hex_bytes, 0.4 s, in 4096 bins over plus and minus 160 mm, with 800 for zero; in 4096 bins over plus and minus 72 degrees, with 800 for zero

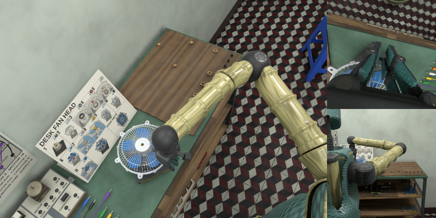R -83 1039 378, -1 100 1, -57 0 -82, 12. Base. Camera 1201, -9 85 52, 99 11 0

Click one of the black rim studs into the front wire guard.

7FC7FE7A6804801803CCC800800800
